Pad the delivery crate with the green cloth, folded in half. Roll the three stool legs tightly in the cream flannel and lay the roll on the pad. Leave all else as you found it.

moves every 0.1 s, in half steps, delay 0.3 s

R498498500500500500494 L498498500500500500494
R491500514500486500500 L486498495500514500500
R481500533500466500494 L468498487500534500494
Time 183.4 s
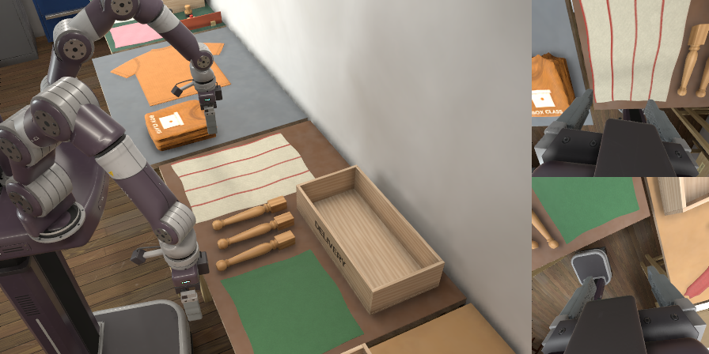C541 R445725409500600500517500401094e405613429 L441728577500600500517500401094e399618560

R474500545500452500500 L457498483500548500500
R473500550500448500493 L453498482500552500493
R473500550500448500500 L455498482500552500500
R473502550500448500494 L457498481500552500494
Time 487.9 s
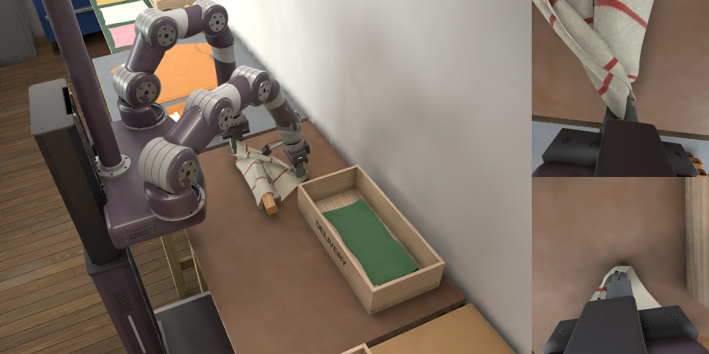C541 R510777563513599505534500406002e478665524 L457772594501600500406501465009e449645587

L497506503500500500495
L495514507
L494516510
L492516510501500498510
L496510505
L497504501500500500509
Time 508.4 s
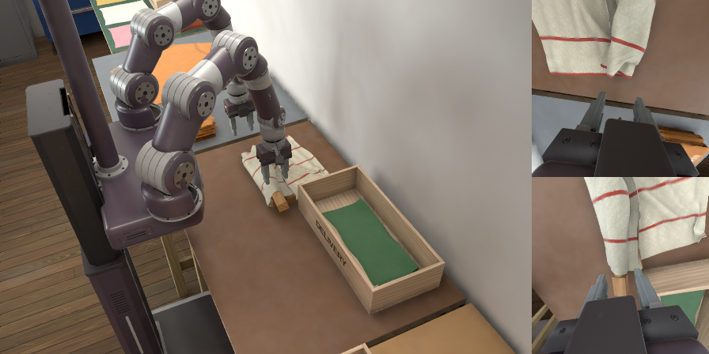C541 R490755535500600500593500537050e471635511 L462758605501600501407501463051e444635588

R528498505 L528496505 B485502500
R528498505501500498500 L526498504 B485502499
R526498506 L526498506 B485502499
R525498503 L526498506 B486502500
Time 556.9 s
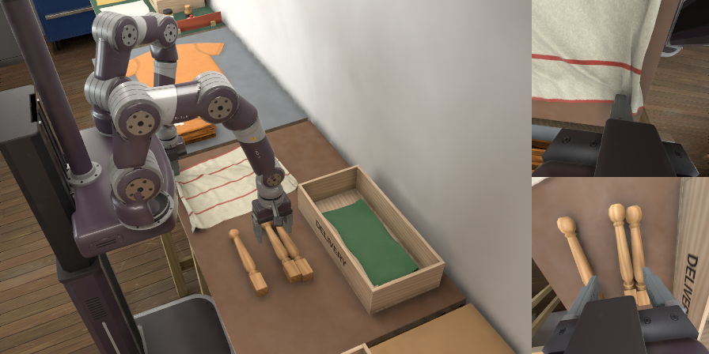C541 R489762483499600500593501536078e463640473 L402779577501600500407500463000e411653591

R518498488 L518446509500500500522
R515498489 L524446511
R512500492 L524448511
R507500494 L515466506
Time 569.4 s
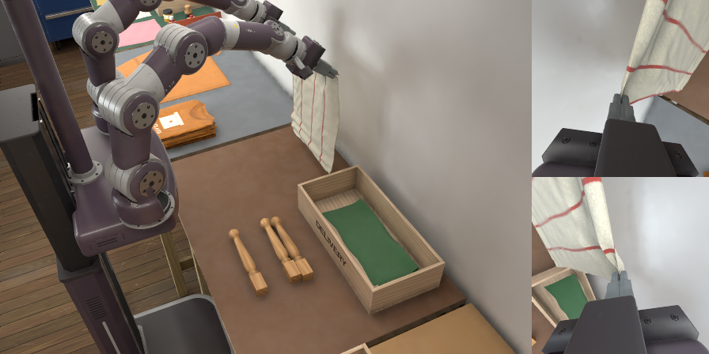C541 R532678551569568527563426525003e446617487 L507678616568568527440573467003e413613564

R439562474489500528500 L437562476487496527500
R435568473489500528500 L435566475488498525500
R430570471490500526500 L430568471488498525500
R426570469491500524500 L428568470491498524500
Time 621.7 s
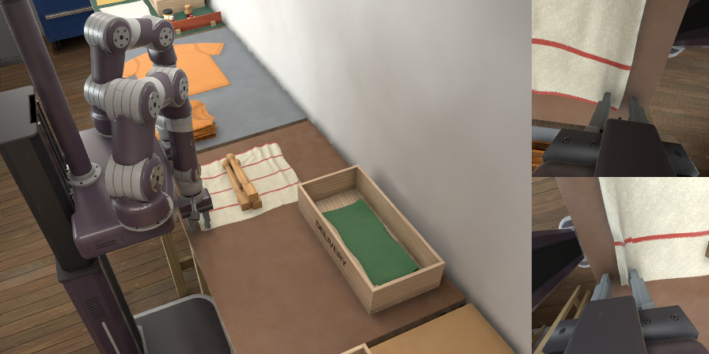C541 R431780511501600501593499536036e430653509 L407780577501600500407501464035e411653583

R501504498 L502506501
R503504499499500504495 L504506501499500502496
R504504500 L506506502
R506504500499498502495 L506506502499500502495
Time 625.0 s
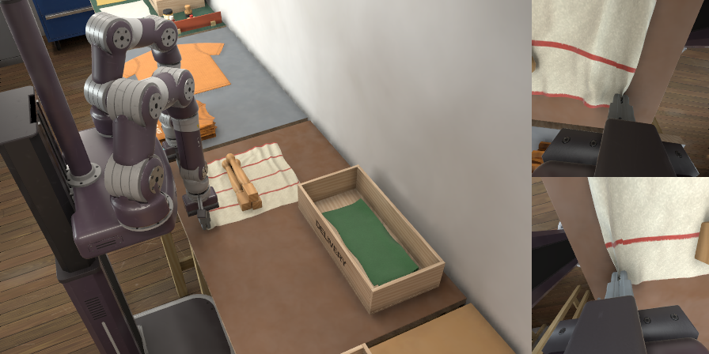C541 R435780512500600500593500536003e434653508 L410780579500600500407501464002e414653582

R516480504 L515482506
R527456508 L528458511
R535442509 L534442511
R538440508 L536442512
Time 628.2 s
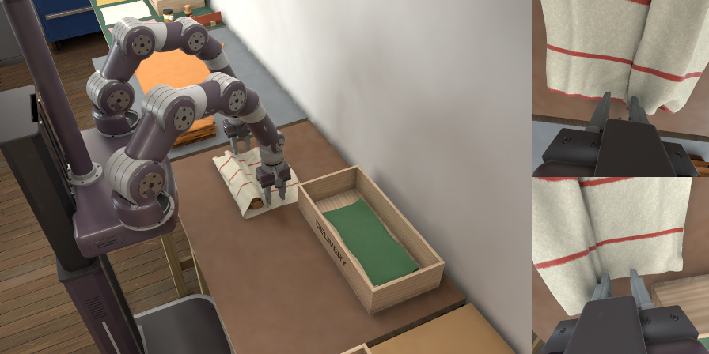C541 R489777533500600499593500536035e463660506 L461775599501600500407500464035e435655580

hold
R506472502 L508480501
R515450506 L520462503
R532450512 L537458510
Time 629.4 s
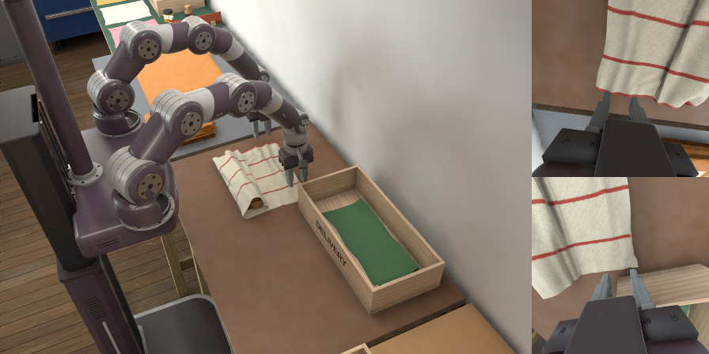C541 R510763541500600500593500536035e471661505 L483763607500600500407500464035e442657580

hold
R496524499500500500497 L500524500500500500497
R496550499500500500496 L502548501502500501496
R495560496 L504558500
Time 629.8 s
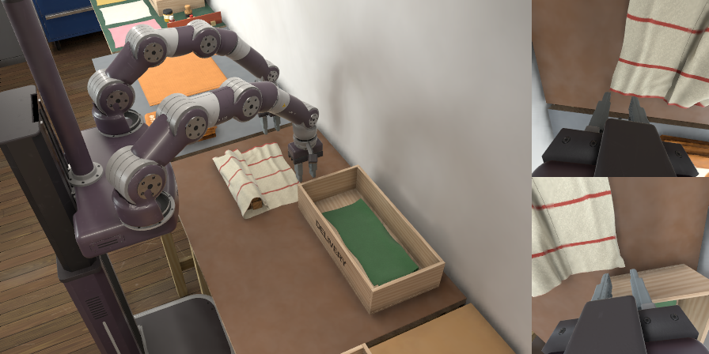C541 R513761543500600500593500536035e471662505 L487761608500600500407500464035e443658580

R495554496 L504554500
R495544496 L503544499
R495532496 L498532499
R497522497 L499522497
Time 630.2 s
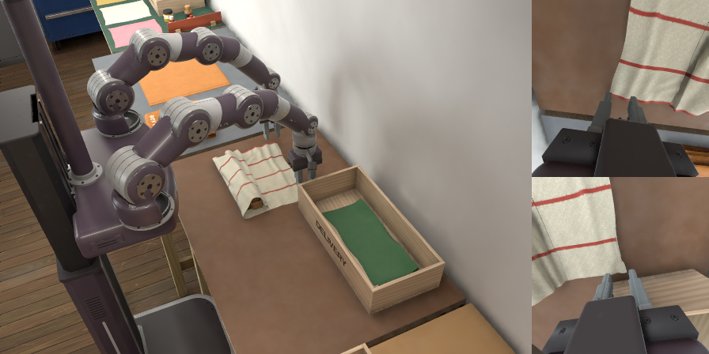C541 R512772542500600499593500536031e472671506 L488772609500600500407500464031e445668581

R497518497 L499514497
R499516497 L499512497
R499514497 L498510499
R498506499502500501497 L498506499500500500497
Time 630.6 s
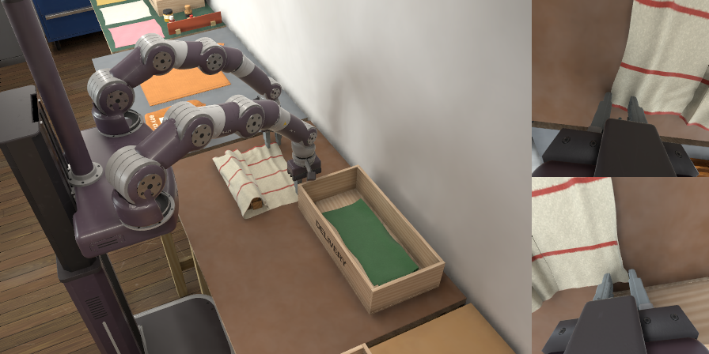C541 R512779542500600499593500536031e472677506 L488778609500600500407500464031e445673581

R499504497502500501509
hold
hold
hold
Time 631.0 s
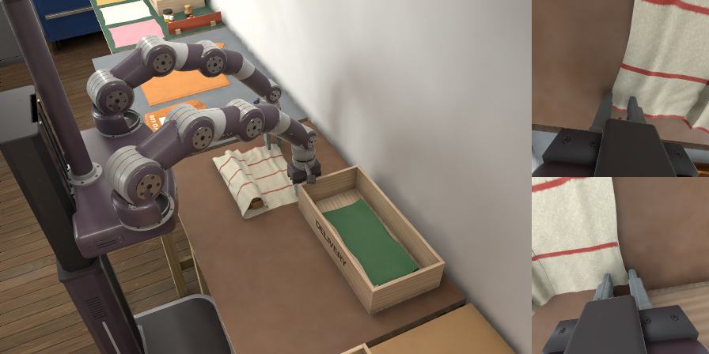C541 R512781542500600500593500536029e472678506 L488780609500600500407500464028e446675582

hold
L499504497500500500503
R499504497500500500495 L499504497500500500497
R497504497 L497504497
R495504496500500500496 L493504495500500500496
R493504495 L491504495
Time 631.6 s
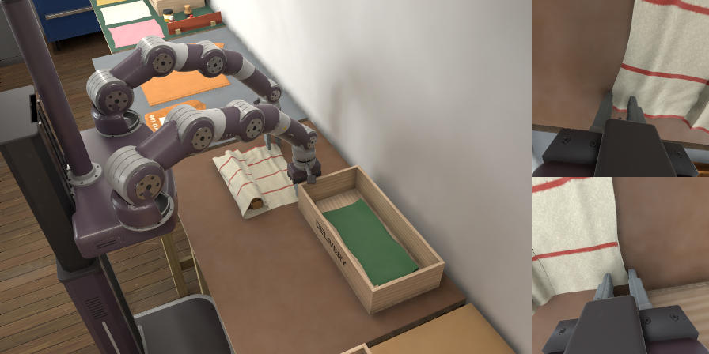C541 R512781542500600500593500536028e473679506 L489780609500600500407500464027e446675582

R491504495500500500495 L491504495498500499496
R491504495 L489504496
R491504496500500500496 L491504496499500502495
R491504496 L491504495
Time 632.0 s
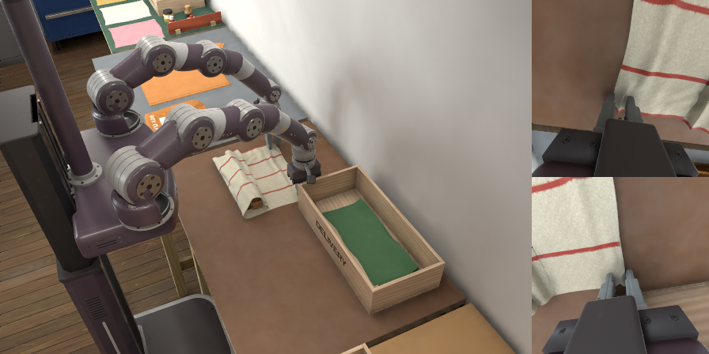C541 R511781542500600500593500536017e472678506 L488780609500600501407501464017e445674582

R491504495500500500497 L491504495500500500497
R491504495 L490504494
R491504495500500500497 L490504494499500502497
R490504494 L491504495
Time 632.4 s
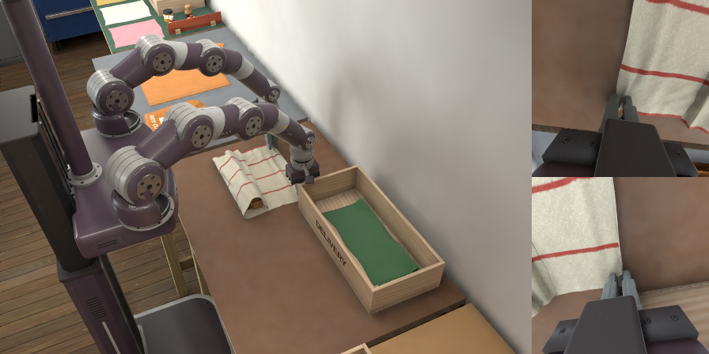C541 R511781542500600500593500536010e472677506 L487780608500600500407500464008e445673582

R491504495499500502495 L491504495
R491504495
R491504495 L491504496
L491504496
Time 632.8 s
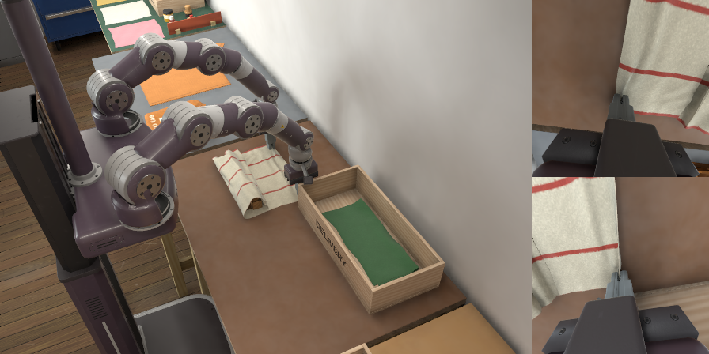C541 R509781541501600500593499536002e471676506 L486780608500600500407500464003e445672581

hold
hold
hold
R485480490 L483480494
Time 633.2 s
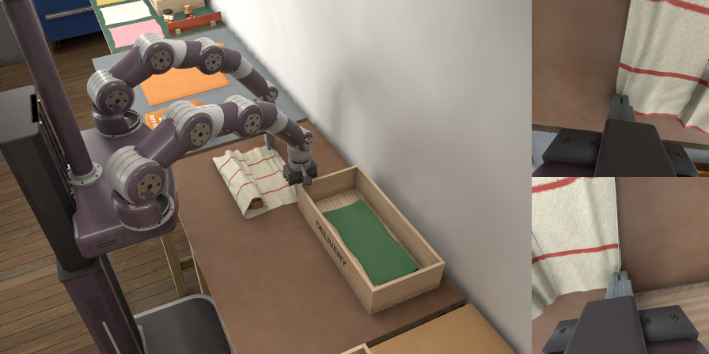C541 R509781541500600500593500536002e471675506 L485780608500600500407500464003e445672581

R473454485 L472456489
R467438485 L466442487
R462440481 L461442485
R459444480 L455446483
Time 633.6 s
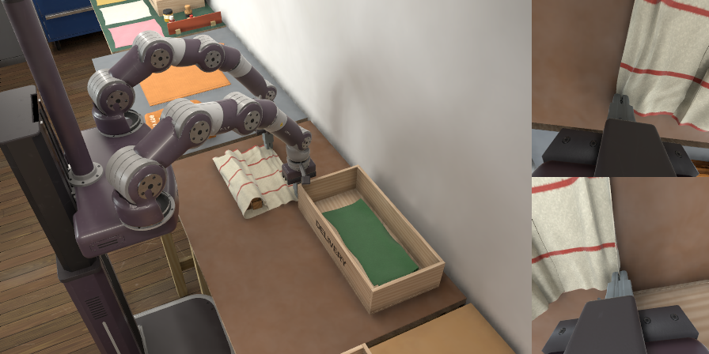C541 R507776540500600500593500536002e470669506 L483776607500600500407500464003e443666581

R454448480 L448448478
R448450478 L441450475
R441454475 L435454475
R435460473 L429462473
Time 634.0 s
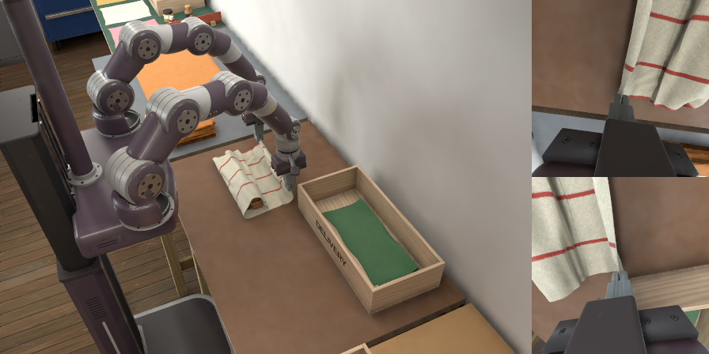C541 R498765536501600500593499536002e465654504 L474764604500600500407501464003e438652579

R432468472 L426468469
R427480468 L424478469
R425492467 L424490469
R428504470 L428502470
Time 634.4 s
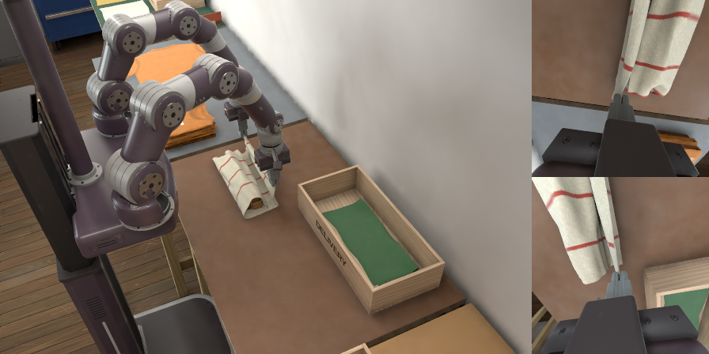C541 R485756531501600500593499536002e458641501 L459756598501600500407501464003e429639576

R434514472 L433510474
R443524476 L442520478
R453528482 L452528479
R467528485 L463536484500500500500
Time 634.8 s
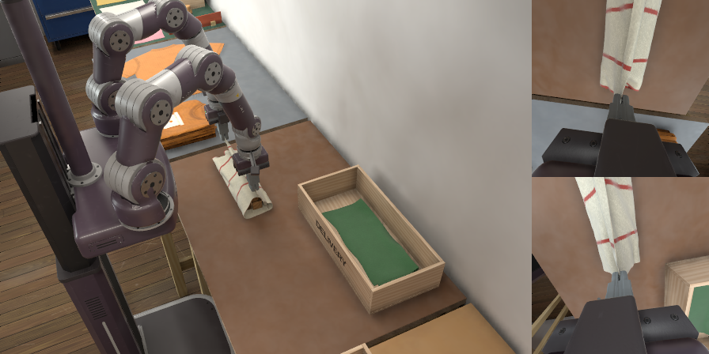C541 R470757525500600500593500536002e450637500 L444756592500600500407500464003e423635575

R478526490 L474542490
R490518494 L485546494
R495510496e503506503 L495546496e510544508
R497508497 L499544497
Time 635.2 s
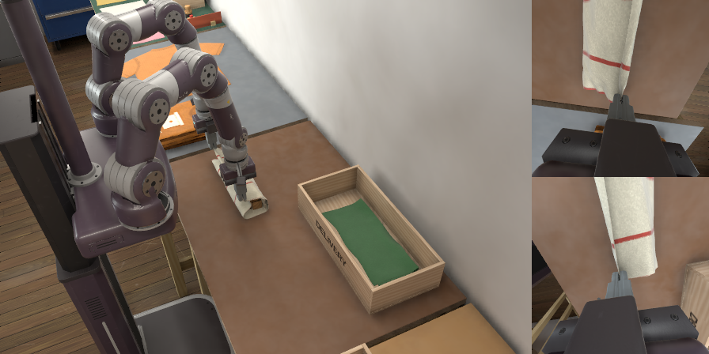C541 R463763523500600500593500536002e448640502 L436764589500600500407500464003e422639577

R495506496500500500510 L496540499500500500509
R491504495500500500509 L494524498
R488502493500500500510 L491508496502500501515
R488502493 L490498494
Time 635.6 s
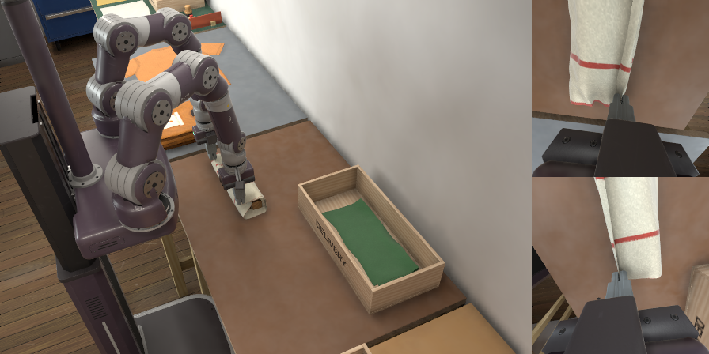C541 R462765522500600500593500536012e449641503 L435774589500600499407500464008e424649579

R488504493500500500515 L488496493501500498505
R486512492 L490498494
R484522492500500500503 L491498495500500500504
R483530494 L493496497
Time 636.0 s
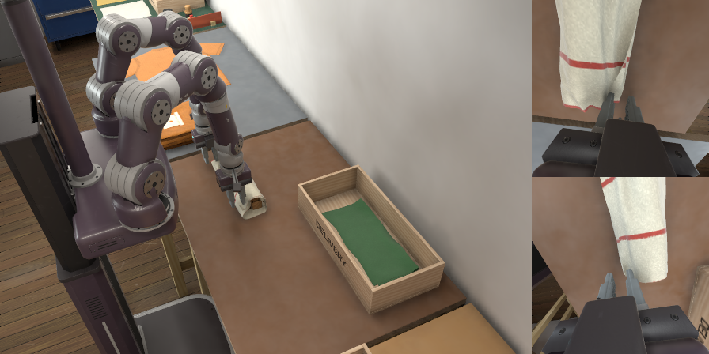C541 R459766521500600500593500536028e448642503 L433776588500600500407500464028e424649579

R483534494502500501504 L493494497500500500503
R484534492 L493496495
R486532492 L493496495
R491520495
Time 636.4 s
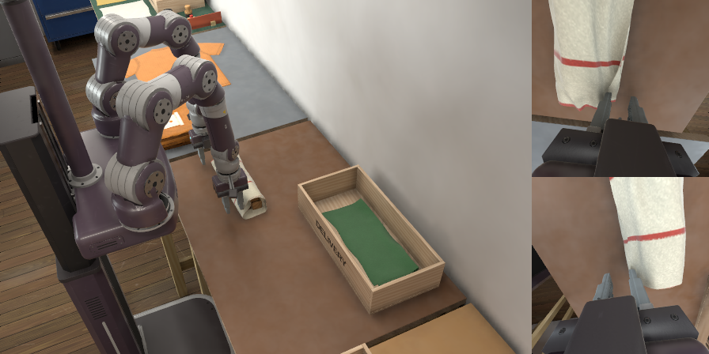C541 R456772520500600500593500536035e447647506 L432775587500600500407500464035e423649579

L497498497
R498498499501500498500
hold
hold
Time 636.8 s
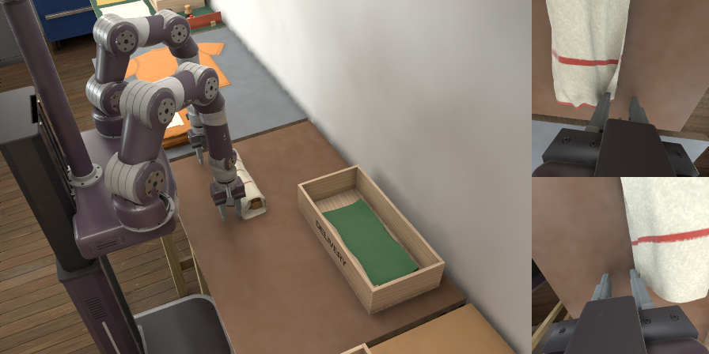C541 R454777519500600500593500536035e447651507 L431775587500600500407500464035e423649579

R497466497500500500506e489472483 L497470497500500500506
R494434498500500500514 L496442494500500500514e466452472
R496426499e485462483 L498432495e461448463
R500432500500500500512 L500438494500500500512
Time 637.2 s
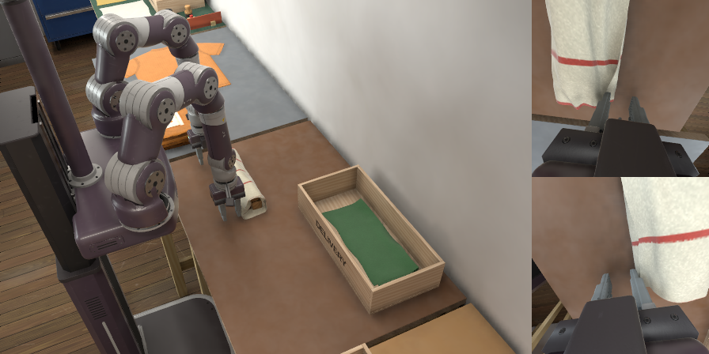C541 R454774519500600500593500536041e446648506 L431773587500600500407500464040e422646579

R514440514 L516448502
R526456527499500502516 L530462505499500502517
R539470538 L544474508
R549480547498500499517 L554482510500500500516
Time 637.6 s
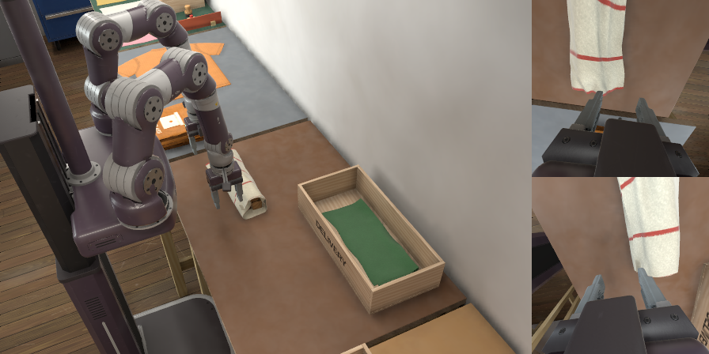C541 R455760521500600501593499536061e443636501 L432759586501600500407501464061e416636572

R552486548 L556486511
R549486547 L554486510
R530490529 L532490506
R510496508 L511494500
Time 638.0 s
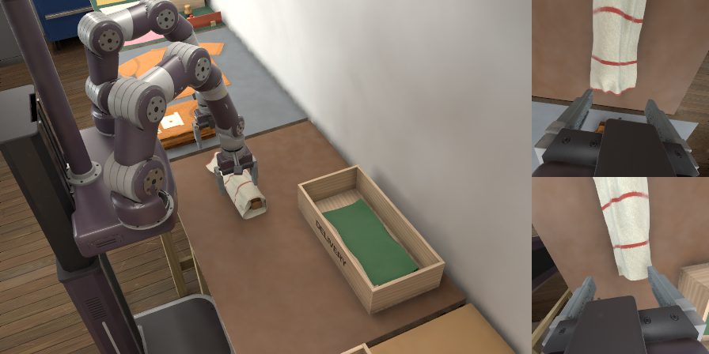C541 R465755531500600499593500536094e447636503 L443755589500600500407500464094e420634571

hold
hold
R499498497
hold
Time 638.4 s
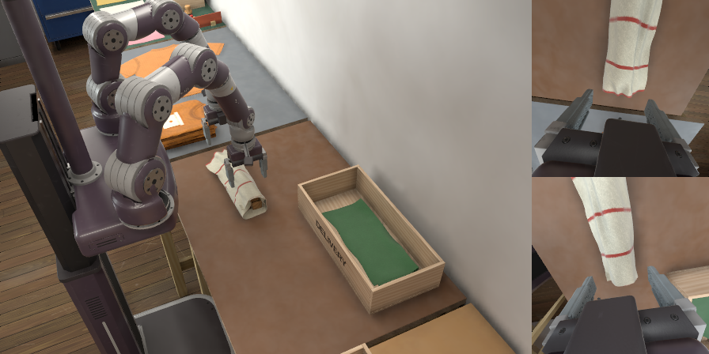C541 R469754534500600499593500536094e448637504 L447754590500600500407500464094e421634571

R499498497 L496500499
R493498497 L493498497 B502500500
R487498495 L490498494 B505500500
R486500492 L486498492 B508499501
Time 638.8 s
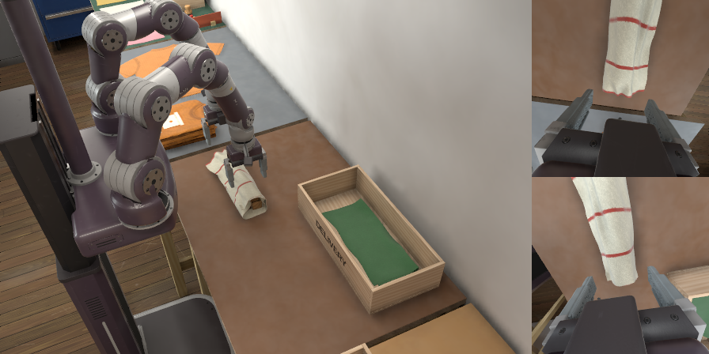C541 R469754534500600500593500536094e448637504 L447754590500600500407500464094e421635571

R484500492 L483498494 B510499501
R479500492 L479498492 B512499501
R474498490 L476498491 B513499501
R470498488 L472498489 B514498501
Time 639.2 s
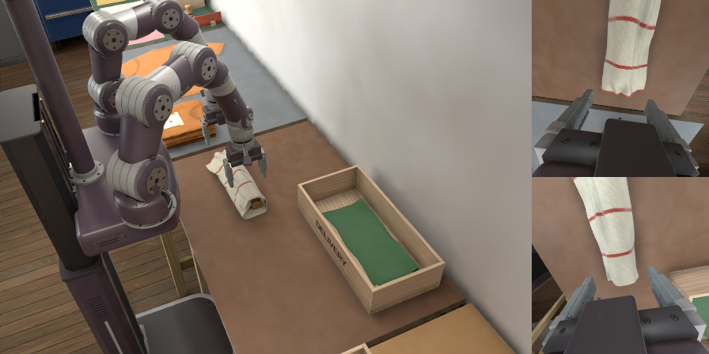C541 R468754534500600500593500536094e449636504 L447754590500600500407500464094e423634572

R470498488 L470498488 B515498501
R472498489502502501500 L472498489 B515499501
R474500490 L474500490 B515499501
R474500490 L474498490 B514499501
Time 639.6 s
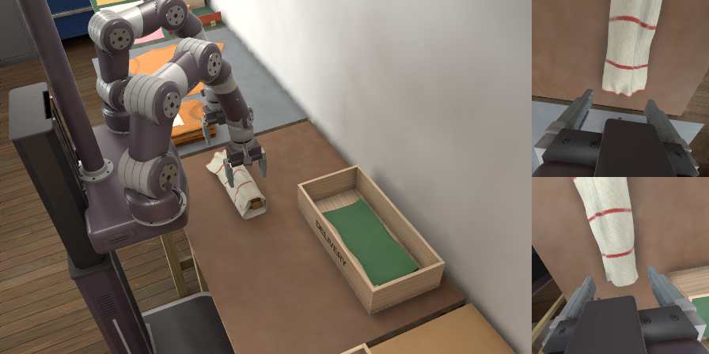C541 R468754534501600500593500537094e452635506 L447754590500600500407500464094e426632573

R474498490 L476498491 B513499501
R478498491 L480498492 B511499500
R481498493 L481498493 B509499500
R486498492 L488498493 B507499501
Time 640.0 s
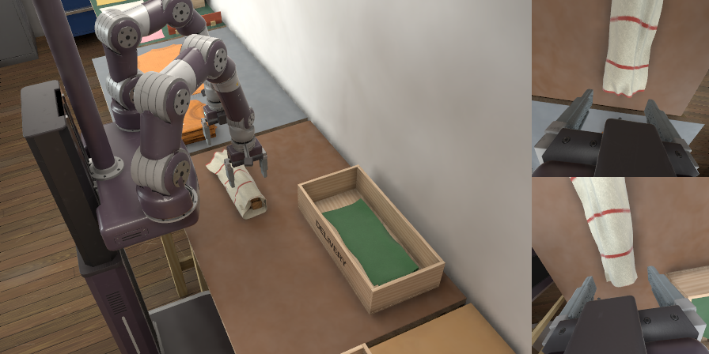C541 R469754535500600500593500536094e455633507 L447754590500600500407500463094e429631574

R491498494 L493498495500502500500
hold
hold
hold
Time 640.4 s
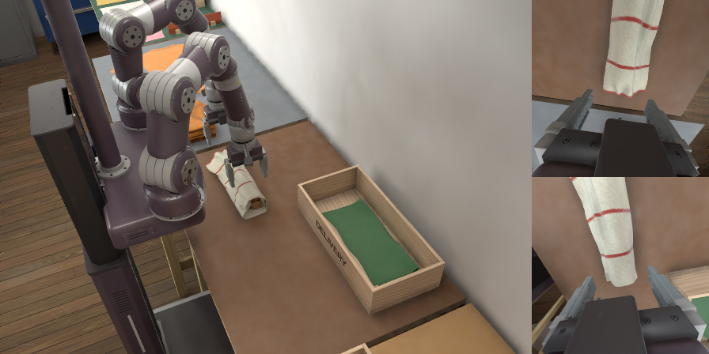C541 R469754535500600500593500536094e456633508 L448754590500600500407500464094e430631575

hold
hold
L499498497
hold
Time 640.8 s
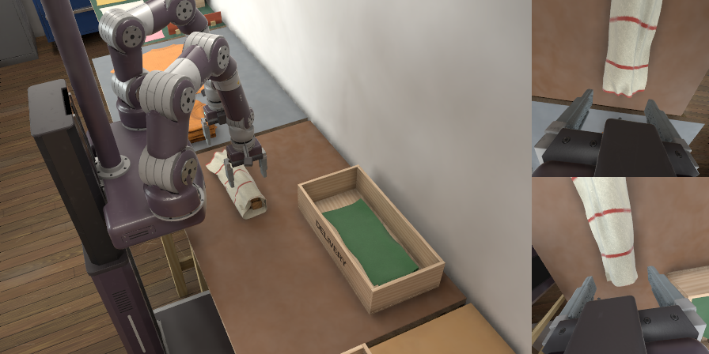C541 R469754535500600500593500536094e456633508 L447754590500600500407500464094e430631575

hold
R499502497 L498502499
R496524499 L497524503
R494548500 L495548507
R494558500 L496556505
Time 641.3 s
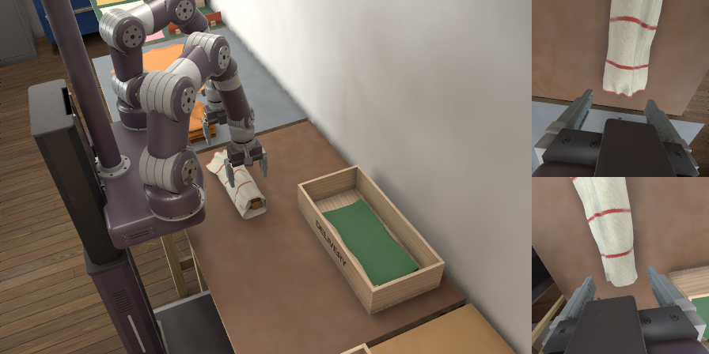C541 R469754535500600500593500536094e456633508 L447754590500600500407500464094e430631575

R496554500 L499552504
R496550499 L500548500
R499548497 L497546497
R499542497 L497542497
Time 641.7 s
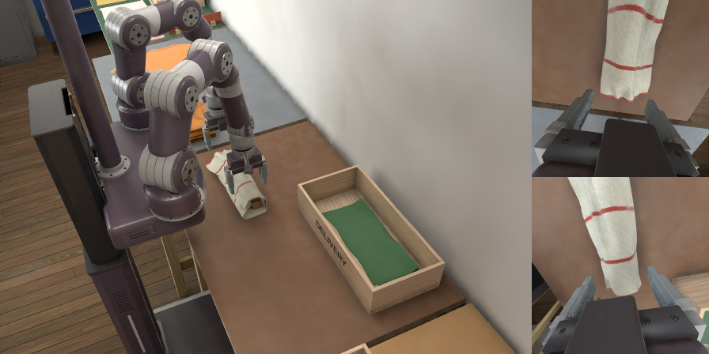C541 R468764535500600500593500536094e458642513 L447764591500600499407500464094e435641580

R499536497 L499536497
R499532497 L499528497
R501528498 L499522497
R499516497 L499512497
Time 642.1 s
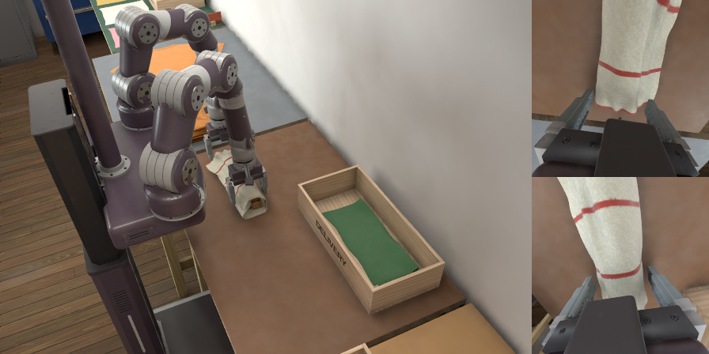C541 R468775535500600500593500536094e459651516 L446775592500600500407500464094e438649583

hold
hold
R499498497500500500492
hold
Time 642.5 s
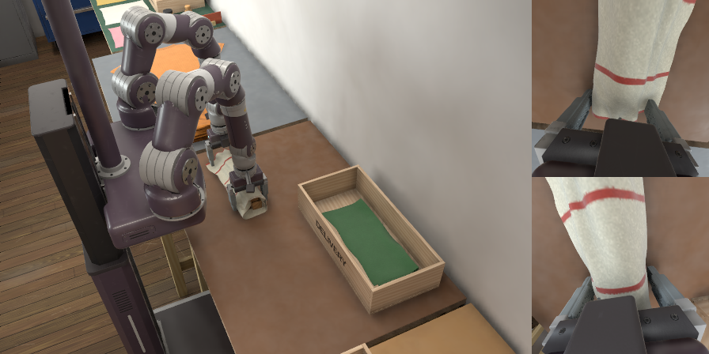C541 R468780535500600500593500536094e460655518 L447779592500600500407500464094e438653583

hold
hold
hold
hold
hold
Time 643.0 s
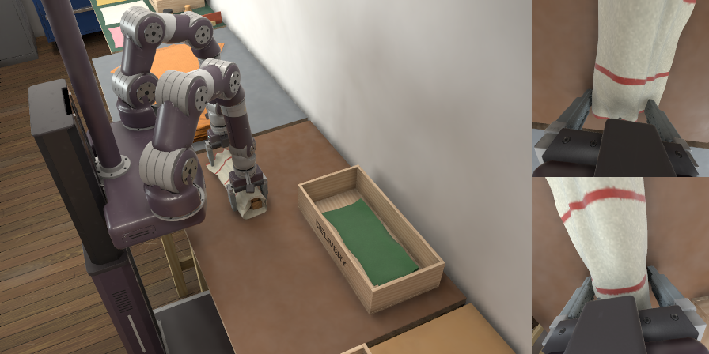C541 R468780535500600500593500536094e460655518 L447779592500600500407500464094e438653583

hold
R500498500500500500490
R500498500500500500490
R499500497
